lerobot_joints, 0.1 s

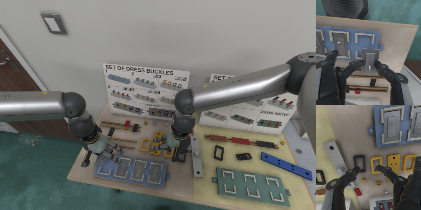R joints 91 26 -114 116 -67 -10 102, 414 -98 76, 1 2 -100, 26 96 2, 38, tips 0 -29 145, 23 102 129, 0 27 147, -23 100 131. L joints 92 47 -115 120 -68 -12 59, 418 223 76, 1 0 -100, 21 98 0, 23, tips 0 23 145, 23 -78 145, 0 -18 147, -23 -78 145. Torso joints 786. Base. Head -3 49. Camera 133 -3 710, 66 -3 -75, -5 -100 0
{"right_j1.pos": 91.0, "right_j2.pos": 26.3, "right_j3.pos": -113.8, "right_j4.pos": 115.6, "right_j5.pos": -67.3, "right_j6.pos": -9.6, "right_j7.pos": 102.4, "right_grip.pos": 30, "right_thumb_x.pos": 0.0, "right_thumb_y.pos": -29.0, "right_thumb_z.pos": 145.0, "right_index_x.pos": 23.0, "right_index_y.pos": 102.3, "right_index_z.pos": 129.0, "right_middle_x.pos": 0.0, "right_middle_y.pos": 26.7, "right_middle_z.pos": 146.6, "right_ring_x.pos": -23.0, "right_ring_y.pos": 100.2, "right_ring_z.pos": 131.3, "left_j1.pos": 91.6, "left_j2.pos": 46.8, "left_j3.pos": -115.3, "left_j4.pos": 120.0, "left_j5.pos": -68.1, "left_j6.pos": -11.8, "left_j7.pos": 59.0, "left_grip.pos": 18, "left_thumb_x.pos": 0.0, "left_thumb_y.pos": 22.6, "left_thumb_z.pos": 144.8, "left_index_x.pos": 23.0, "left_index_y.pos": -77.9, "left_index_z.pos": 145.3, "left_middle_x.pos": 0.0, "left_middle_y.pos": -17.9, "left_middle_z.pos": 146.5, "left_ring_x.pos": -23.0, "left_ring_y.pos": -77.9, "left_ring_z.pos": 145.3, "t1.pos": 786.0, "forward.pos": 0.0, "left.pos": 0.0, "turn_left.pos": 0.0, "pan.pos": -3.0, "tilt.pos": 48.6}

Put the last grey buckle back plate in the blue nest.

{"right_j1.pos": 90.3, "right_j2.pos": 30.4, "right_j3.pos": -115.2, "right_j4.pos": 114.4, "right_j5.pos": -66.3, "right_j6.pos": -10.3, "right_j7.pos": 97.9, "right_grip.pos": 30, "right_thumb_x.pos": 0.0, "right_thumb_y.pos": -29.4, "right_thumb_z.pos": 144.9, "right_index_x.pos": 23.0, "right_index_y.pos": 102.0, "right_index_z.pos": 129.3, "right_middle_x.pos": 0.0, "right_middle_y.pos": 26.8, "right_middle_z.pos": 146.6, "right_ring_x.pos": -23.0, "right_ring_y.pos": 102.7, "right_ring_z.pos": 128.9, "left_j1.pos": 88.4, "left_j2.pos": 45.5, "left_j3.pos": -116.0, "left_j4.pos": 122.3, "left_j5.pos": -67.2, "left_j6.pos": -15.8, "left_j7.pos": 62.3, "left_grip.pos": 6, "left_thumb_x.pos": 0.0, "left_thumb_y.pos": 12.3, "left_thumb_z.pos": 141.0, "left_index_x.pos": 23.0, "left_index_y.pos": -77.3, "left_index_z.pos": 145.6, "left_middle_x.pos": 0.0, "left_middle_y.pos": -1.3, "left_middle_z.pos": 140.0, "left_ring_x.pos": -23.0, "left_ring_y.pos": -77.3, "left_ring_z.pos": 145.6, "t1.pos": 786.0, "forward.pos": 0.0, "left.pos": 0.0, "turn_left.pos": 0.0, "pan.pos": -2.9, "tilt.pos": 48.6}
